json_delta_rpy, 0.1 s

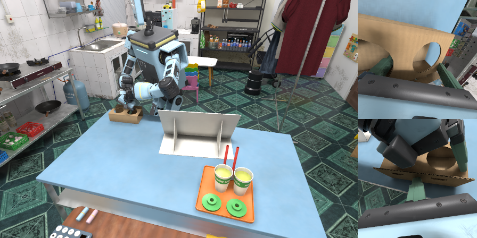R 342 122 899, 36 65 -68, 88 -48 0, 0. L 402 126 886, 29 -45 -84, 54 -65 54, 104. Base. Camera 864 1356 1627, -53 -65 -54, -78 63 0

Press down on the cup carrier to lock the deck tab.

{"right": {"position": {"x": 1.1, "y": 1.0, "z": 0.2}}}
